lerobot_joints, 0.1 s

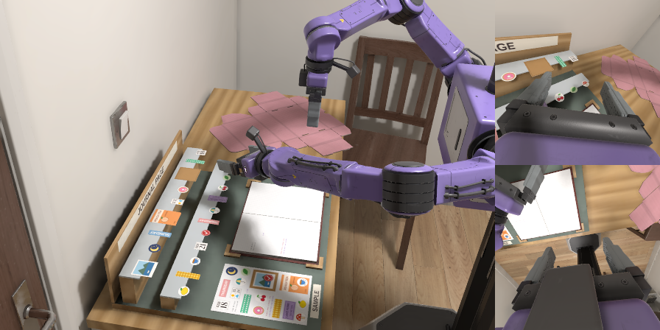R joints 136 7 61 78 108 101 -155, 489 10 276, 0 0 -100, 0 -100 0, 94. L joints 107 43 57 94 29 1 77, 677 90 161, 67 -64 -37, -67 -74 6, 94. Torso joints 726. Base. Camera 455 1256 919, 14 -82 -55, -98 -18 2
{"right_j1.pos": 135.7, "right_j2.pos": 6.9, "right_j3.pos": 60.5, "right_j4.pos": 77.8, "right_j5.pos": 108.1, "right_j6.pos": 100.5, "right_j7.pos": -155.4, "right_grip.pos": 100, "left_j1.pos": 107.1, "left_j2.pos": 42.7, "left_j3.pos": 57.2, "left_j4.pos": 93.5, "left_j5.pos": 28.6, "left_j6.pos": 1.5, "left_j7.pos": 77.1, "left_grip.pos": 100, "t1.pos": 726.5, "forward.pos": 0.0, "left.pos": 0.0, "turn_left.pos": 0.0}

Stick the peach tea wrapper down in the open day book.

{"right_j1.pos": 135.7, "right_j2.pos": 6.9, "right_j3.pos": 60.5, "right_j4.pos": 77.8, "right_j5.pos": 108.1, "right_j6.pos": 100.4, "right_j7.pos": -155.3, "right_grip.pos": 100, "left_j1.pos": 94.9, "left_j2.pos": 47.1, "left_j3.pos": 74.6, "left_j4.pos": 96.0, "left_j5.pos": 22.2, "left_j6.pos": 17.1, "left_j7.pos": 91.5, "left_grip.pos": 100, "t1.pos": 727.1, "forward.pos": 0.0, "left.pos": 0.0, "turn_left.pos": 0.0}
